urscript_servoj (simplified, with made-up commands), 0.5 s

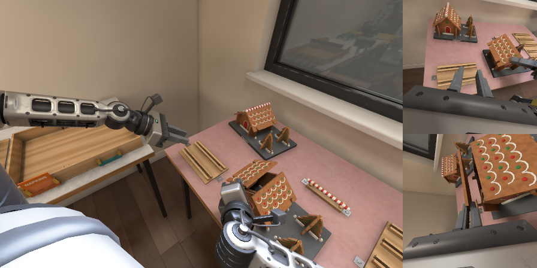R joints 38 10 -91 108 -24 -85 -40, 397 80 124, 86 22 -45, -25 -59 -76, 5. L joints 78 89 -106 114 -48 18 -63, 430 300 184, 58 -58 -57, -70 -71 1, 28. Torso joints 469. Base. Camera 112 42 568, 63 38 -68, 51 -86 0
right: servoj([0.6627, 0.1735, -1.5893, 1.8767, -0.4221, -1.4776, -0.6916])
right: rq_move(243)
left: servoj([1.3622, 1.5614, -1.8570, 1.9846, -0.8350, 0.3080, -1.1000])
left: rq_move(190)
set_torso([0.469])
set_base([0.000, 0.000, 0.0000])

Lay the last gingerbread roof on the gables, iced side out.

right: servoj([0.6381, 0.2066, -1.6069, 1.8802, -0.4559, -1.4653, -0.6643])
right: rq_move(254)
left: servoj([1.3623, 1.5621, -1.8569, 1.9848, -0.8333, 0.3082, -1.1020])
set_base([0.000, 0.000, 0.0003])
